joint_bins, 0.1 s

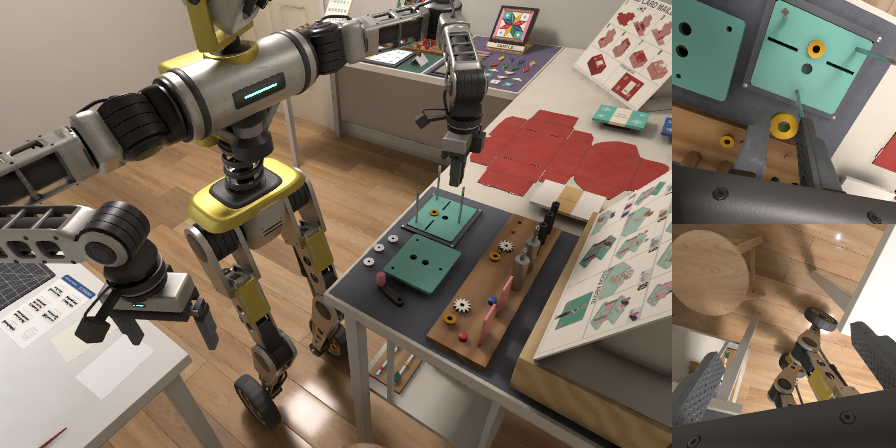R joints 132 92 -131 130 -91 92 -90, 300 -358 196, 0 0 -100, -79 -62 0, 110. L joints 98 71 -107 120 -92 80 64, 367 296 160, 1 -1 -100, -26 97 -1, 23. Torso joints 451. Base. Camera 763 -420 715, -57 50 -65, 71 70 -8

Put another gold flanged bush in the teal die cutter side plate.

128 127 128 127 128 128 128 255 118 130 123 128 118 118 127 0 128 128 128 128
